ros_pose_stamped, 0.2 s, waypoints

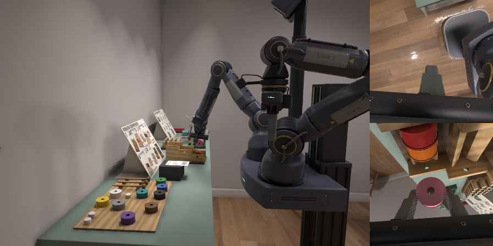R 377 -523 118, 3 -71 -70, 99 -9 14, 49. L 152 363 323, 0 0 -100, -34 -94 0, 0. Base. Camera 325 1040 444, 9 -99 -13, -100 -9 0
right_pose: {position: {x: 0.3774, y: -0.5228, z: 0.1176}, orientation: {x: 0.700, y: 0.600, z: -0.240, w: 0.305}}
right_gripper: {position: 0.0486}
left_pose: {position: {x: 0.1518, y: 0.3628, z: 0.3225}, orientation: {x: 0.985, y: -0.175, z: -0.001, w: 0.001}}
left_gripper: {position: 0.0000}
base: {forward: 0.0000, left: 0.0000, turn_left: 0.000}

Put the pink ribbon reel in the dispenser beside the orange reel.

right_pose: {position: {x: 0.3783, y: -0.5236, z: 0.0917}, orientation: {x: 0.700, y: 0.600, z: -0.240, w: 0.305}}
right_gripper: {position: 0.0386}
left_pose: {position: {x: 0.1517, y: 0.3631, z: 0.3224}, orientation: {x: 0.985, y: -0.175, z: -0.001, w: 0.001}}
left_gripper: {position: 0.0004}
base: {forward: 0.0004, left: -0.0002, turn_left: 0.000}
